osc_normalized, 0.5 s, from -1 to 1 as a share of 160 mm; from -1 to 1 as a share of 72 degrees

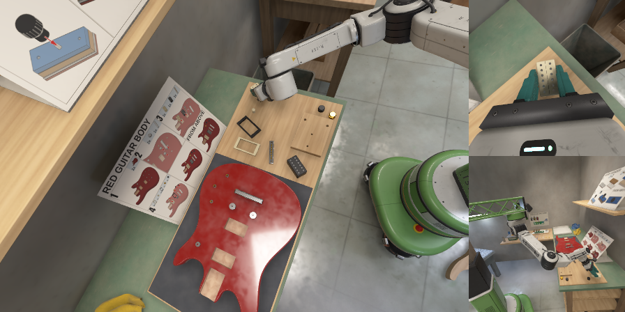R 797 -423 905, 33 -59 -74, -87 -49 0, 37. Base. Camera 804 160 1678, 13 -37 -92, -98 8 -18

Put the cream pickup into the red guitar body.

[0.096, 0.328, 0.508, 0.001, -0.001, 0.040, 1.00, 0.000, 0.000, 0.000]
